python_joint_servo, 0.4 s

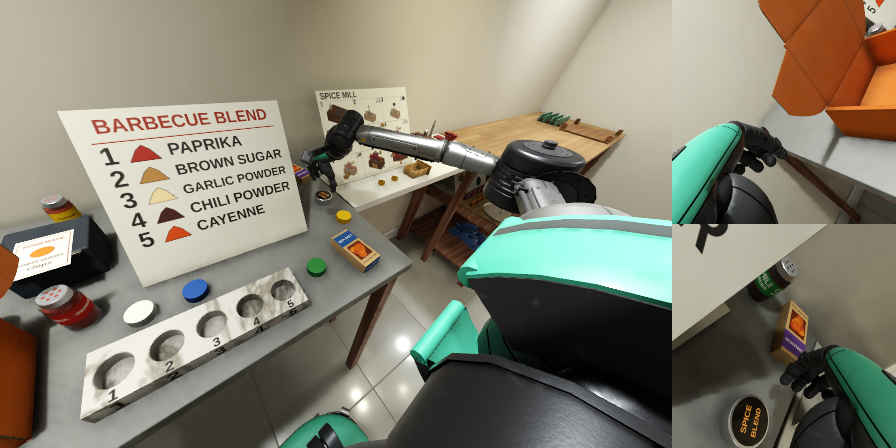R joints 94 75 -89 95 -119 58 -156, 575 -444 67, -1 -24 -97, 100 -1 -1, 71, tips 15 5 124, 21 90 125, 4 92 125, -12 91 122, -27 93 108. L joints 0 82 29 63 122 -86 -67, 436 596 172, 19 -16 -97, -74 62 -25, 77, tips 15 -1 124, 21 -93 125, 4 -93 125, -12 -94 122, -28 -95 107. Torso joints 228. Base. Head -41 35. Camera 129 -58 425, 52 -54 -66, -65 -75 10
right.servo_j([1.644, 1.313, -1.554, 1.662, -2.071, 1.011, -2.717])
right.gripper.move(0.071)
right.move_thumb(0.015, 0.005, 0.124)
right.move_index(0.021, 0.090, 0.125)
right.move_middle(0.004, 0.092, 0.125)
right.move_ring(-0.012, 0.091, 0.122)
right.move_little(-0.027, 0.093, 0.108)
left.servo_j([0.008, 1.440, 0.508, 1.098, 2.122, -1.494, -1.163])
left.gripper.move(0.077)
left.move_thumb(0.015, -0.001, 0.124)
left.move_index(0.021, -0.093, 0.125)
left.move_middle(0.004, -0.093, 0.125)
left.move_ring(-0.012, -0.094, 0.122)
left.move_little(-0.028, -0.095, 0.107)
torso.move(0.228)
base.move(0.000, 0.000, 0.000)
head.move(-0.722, 0.619)

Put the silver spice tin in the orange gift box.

right.servo_j([1.563, 1.297, -1.585, 1.642, -2.137, 0.914, -2.655])
right.gripper.move(0.072)
right.move_thumb(0.015, 0.004, 0.124)
right.move_middle(0.004, 0.090, 0.125)
